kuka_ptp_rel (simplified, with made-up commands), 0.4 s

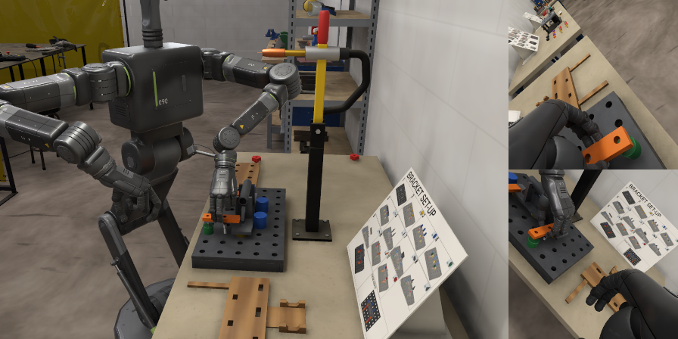R joints 86 90 -94 109 110 -51 -40, 377 -382 171, 0 0 -100, 64 77 0, 42, tips 15 18 124, 24 75 125, 6 75 125, -10 40 66, -22 39 59. L joints 87 9 -117 102 42 -42 68, 379 -111 60, 1 0 -100, -60 80 0, 21, tips 14 -28 124, 24 -64 126, 6 -65 125, -10 -43 56, -22 -42 51. Torso joints 374. Base. Camera 1176 -888 670, -60 70 -39, 76 65 0

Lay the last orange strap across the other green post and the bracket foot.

L: PTP_REL {A1 -1.42, A2 -0.08, A3 -0.26, A4 -0.89, A5 -1.33, A6 0.28, A7 0.07}
L: GRIP(5.9)
